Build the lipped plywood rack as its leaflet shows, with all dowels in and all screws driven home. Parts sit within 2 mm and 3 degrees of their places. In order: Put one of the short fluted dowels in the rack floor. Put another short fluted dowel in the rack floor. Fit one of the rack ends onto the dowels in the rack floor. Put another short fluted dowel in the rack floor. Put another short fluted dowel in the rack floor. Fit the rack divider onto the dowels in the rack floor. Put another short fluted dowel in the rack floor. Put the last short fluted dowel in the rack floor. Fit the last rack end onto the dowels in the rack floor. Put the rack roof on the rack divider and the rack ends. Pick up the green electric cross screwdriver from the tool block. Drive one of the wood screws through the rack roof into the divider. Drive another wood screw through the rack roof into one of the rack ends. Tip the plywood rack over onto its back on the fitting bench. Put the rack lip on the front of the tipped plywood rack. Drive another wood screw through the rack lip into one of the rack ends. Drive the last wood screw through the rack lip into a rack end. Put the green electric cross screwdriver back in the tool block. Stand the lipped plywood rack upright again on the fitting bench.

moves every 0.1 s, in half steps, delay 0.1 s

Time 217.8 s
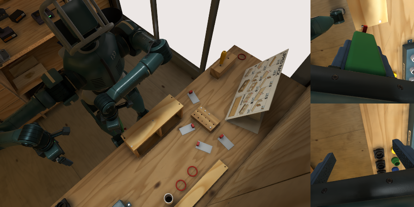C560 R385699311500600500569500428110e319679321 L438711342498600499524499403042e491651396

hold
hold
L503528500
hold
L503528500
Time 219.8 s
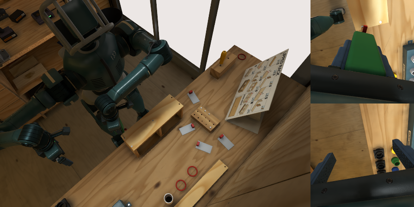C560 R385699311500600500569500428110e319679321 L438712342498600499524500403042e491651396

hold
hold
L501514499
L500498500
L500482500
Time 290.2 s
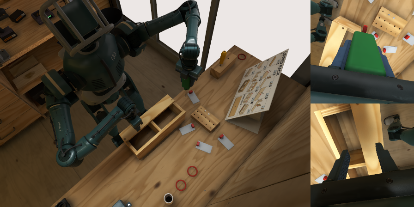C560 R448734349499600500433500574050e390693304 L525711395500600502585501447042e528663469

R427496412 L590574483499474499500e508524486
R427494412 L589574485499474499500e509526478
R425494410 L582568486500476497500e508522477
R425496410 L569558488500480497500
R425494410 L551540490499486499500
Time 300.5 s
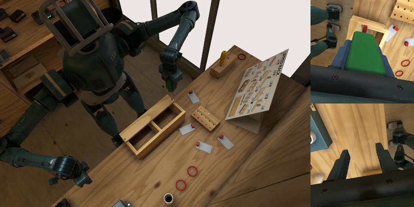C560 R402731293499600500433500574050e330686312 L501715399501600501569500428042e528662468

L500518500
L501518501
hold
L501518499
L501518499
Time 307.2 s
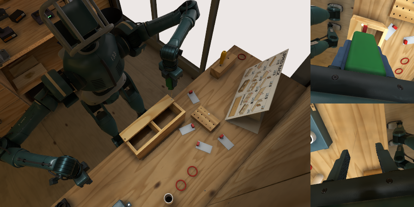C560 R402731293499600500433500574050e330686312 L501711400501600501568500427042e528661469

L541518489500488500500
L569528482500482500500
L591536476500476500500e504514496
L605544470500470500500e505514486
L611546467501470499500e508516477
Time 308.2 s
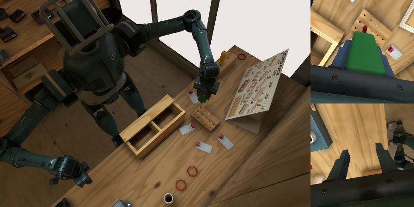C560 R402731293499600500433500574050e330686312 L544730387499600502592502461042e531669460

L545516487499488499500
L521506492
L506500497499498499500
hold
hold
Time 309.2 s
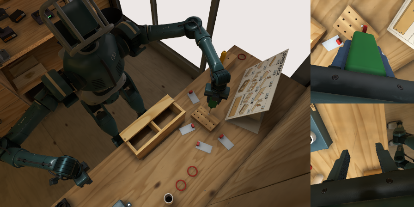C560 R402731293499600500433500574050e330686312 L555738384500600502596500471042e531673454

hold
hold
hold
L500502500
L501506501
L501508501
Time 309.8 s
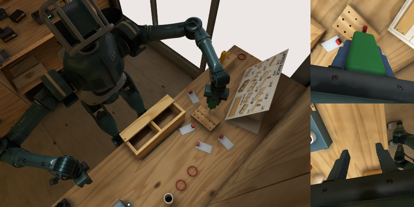C560 R402731293499600500433500574050e330686312 L555739384500600502596500471042e531674453

L499510501
L499510501
hold
hold
L500508500
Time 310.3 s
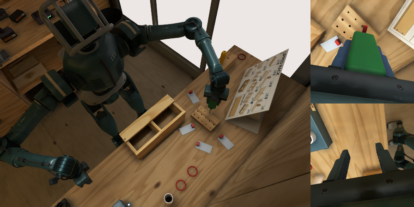C560 R402731293499600500433500574050e330686312 L555740384501600502596500471042e531674453

L500504500
L499492501
L500476500
L500462500
L500458500
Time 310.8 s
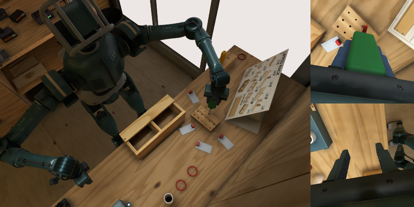C560 R402731293499600500433500574050e330686312 L555738384500600502596501471042e531673454

L500462500
L500470500
L500482500
hold
hold
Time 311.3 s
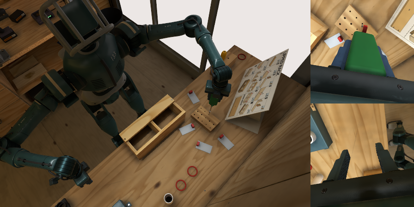C560 R402731293499600500433500574050e330686312 L555730384500600502596500471042e531671454

L496496499500502500500
L483488492500506500500
L464478483500510500500e497482492
L440466471500514500500
L421456464500520500500
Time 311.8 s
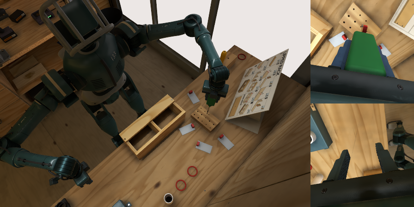C560 R402731293499600500433500574050e330686312 L548726381500600501593500464042e530668453

L408450458500524500500
L402446455500526500500
L400446455501526501500
L400446455501526501500e482464452
L400446455500526500500e477462448
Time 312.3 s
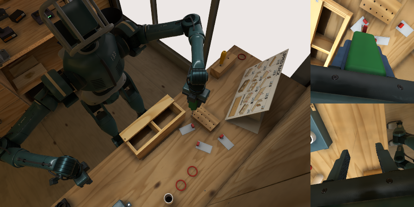C560 R402731293499600500433500574050e330686312 L524714370500600502584501445042e528662445

L401444453500526500500e474466446
L401446453499528501500e470468441
L401446456499528501500e466468443
L400448455500526500500e459468439
L398452456500526500500e454470435
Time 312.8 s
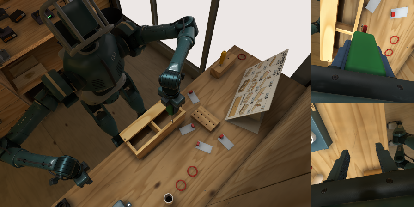C560 R402731293499600500433500574050e330686312 L498700358501600501567500426042e520653430

L393468459500528500500e453478436
L387486465500528500500e451486438
L385508471500528500500e452492441
L385524477499526501500e452500443
Re500494500 L386534481499526501500e452506443
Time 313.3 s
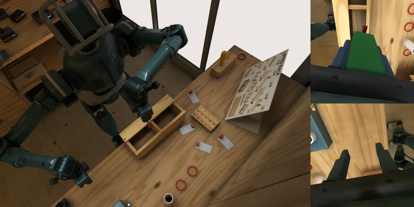C560 R402731293499600500433500574050e330686312 L468696348501600501546501411042e507647412

L391536482500526500500e447510445
L399534485500524500500e446510449
L410530487500520500500e451512456
L435520491499516501500e461506469
L457514493499510501500
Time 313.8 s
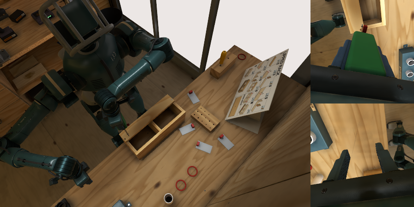C560 R402731293499600500433500574050e330686312 L440705344501600501525501403042e493650398

L481506496500504500500
hold
hold
hold
hold
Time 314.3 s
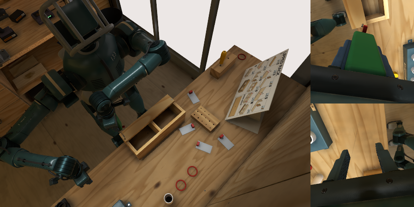C560 R402731293499600500433500574050e330686312 L437706343501600501522501403042e489650395

L497508497
L494516495
L496512496
hold
hold
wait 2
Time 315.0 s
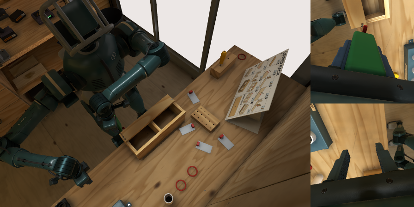C560 R402731293499600500433500574050e330686312 L436709342501600501522501403042e489652395

L500502500
L500508500
L500512500
L500512500
L500514500
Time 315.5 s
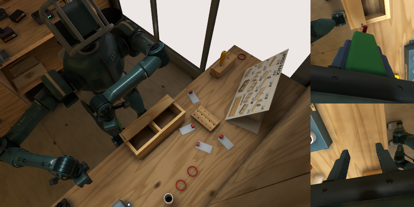C560 R402731293499600500433500574050e330686312 L436711342501600501522501403042e489652394

L500514500
hold
hold
hold
L499502501
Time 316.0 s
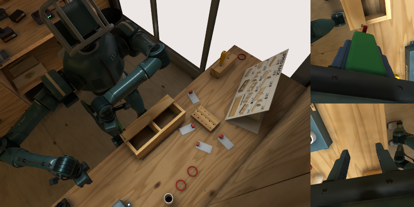C560 R402731293499600500433500574050e330686312 L436713342501600501522501403042e489654394

L499508501
L499512501
L499514501
hold
L500512500
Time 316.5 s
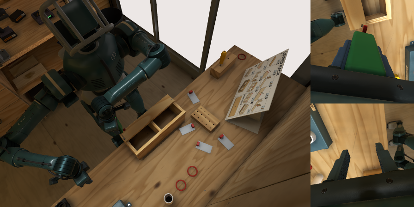C560 R402731293499600500433500574050e330686312 L436714343501600500523500403042e489654394

hold
hold
hold
hold
L500512500
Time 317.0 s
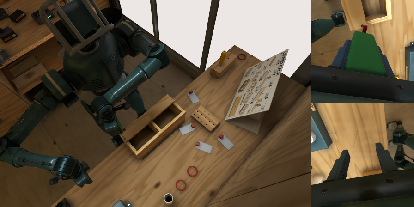C560 R402731293499600500433500574050e330686312 L436714343502600501523500403042e489654394

hold
hold
hold
hold
hold
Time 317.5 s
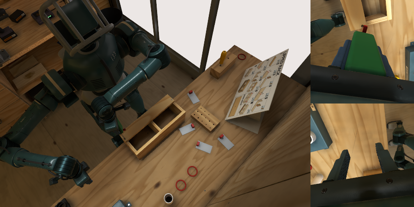C560 R402731293499600500433500574050e330686312 L436715343502600501523500403042e489654394

L499512499
hold
L500514500
L500518500
hold
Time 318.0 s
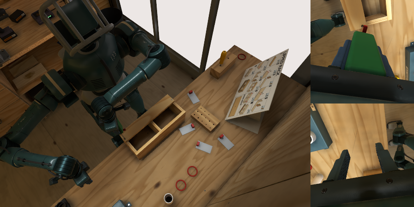C560 R402731293499600500433500574050e330686312 L436715343502600501523500403042e489654393

L499520499
hold
hold
L500520500
hold
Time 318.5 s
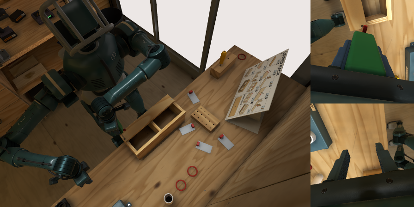C560 R402731293499600500433500574050e330686312 L436715343502600501523500403042e489654393

hold
hold
hold
L499518499
hold
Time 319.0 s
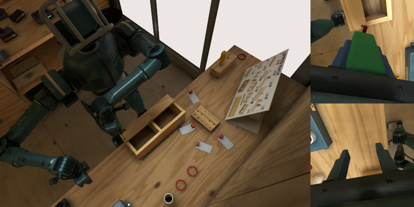C560 R402731293499600500433500574050e330686312 L436716343502600501523500403042e489654393

hold
L500518500
L500518500
L500522500
L499524499
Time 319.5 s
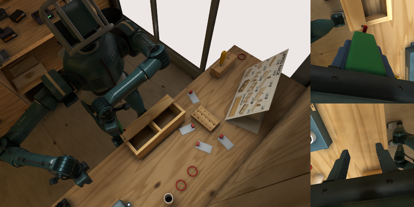C560 R402731293499600500433500574050e330686312 L436716343502600501523500403042e489655393

L499526499
hold
L501528499
hold
hold
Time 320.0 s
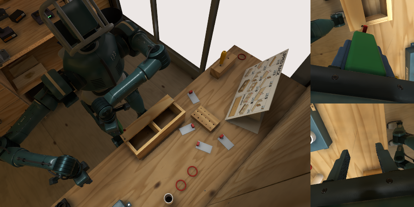C560 R402731293499600499433500574050e330686312 L436716343502600501524500403042e489655393

hold
L499526499
L499526499
L500526500
L500528500
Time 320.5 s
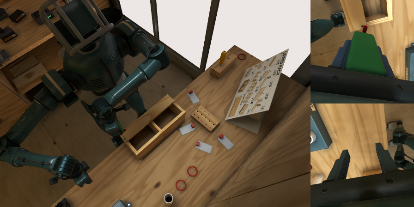C560 R402731293499600500433500574050e330686312 L436717343502600501524500403042e489655393

hold
hold
hold
L499526499
L499528499
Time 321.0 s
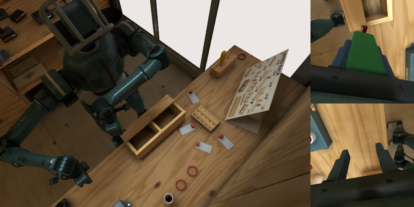C560 R402731293499600500433500574050e330686312 L436717343502600501524500403042e489655393

hold
hold
hold
L501528499
hold
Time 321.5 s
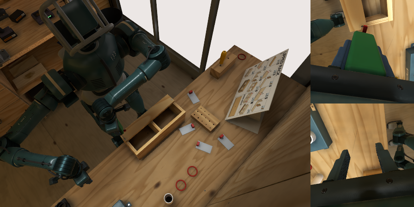C560 R402731293499600500433500574050e330686312 L436718343502600501524500403042e489655393

hold
hold
L499528499
hold
hold
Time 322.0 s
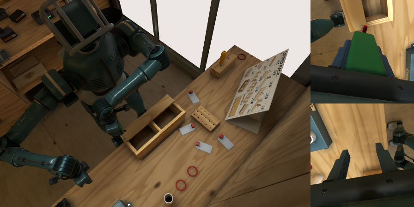C560 R402731293499600499433500574050e330686312 L436718343502600501524500403042e489656393

hold
L500528500
hold
hold
hold
